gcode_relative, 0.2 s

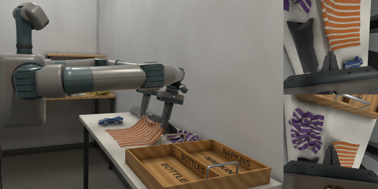R 677 -127 88, -20 0 -98, -98 0 20, 2. L 677 134 88, -20 0 -98, -98 0 20, 2. Base. Camera 47 -1274 445, 40 90 -16, 92 -40 4

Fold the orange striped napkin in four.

T1 G91 G1 X1.4 Y1.0 Z-0.6 A0.0 B0.0 C0.0 S0.0
T2 G91 G1 X0.9 Y0.5 Z-1.0 A0.0 B0.0 C0.0 S0.0
